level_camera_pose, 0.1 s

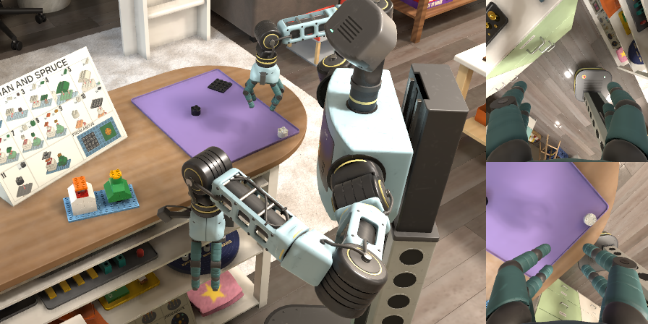R 97 1079 1617, -1 100 0, 98 1 -18, 45, tips 19 -31 131, 19 30 131, -19 31 131, -19 -30 131. L -36 945 867, 0 100 0, 2 0 100, 112, tips 19 66 131, 19 -66 131, -19 -66 131, -19 66 131. Base. Camera 1231, 2 63 78, 100 -3 0
R524770654499600500598501482045t500500500i500500500m500500500r500500500 L491736467500600500502500600112t500500500i500500500m500500500r500500500 B500500500

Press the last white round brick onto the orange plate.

R538783657500600500598500481046i500501500m500501500r500499500
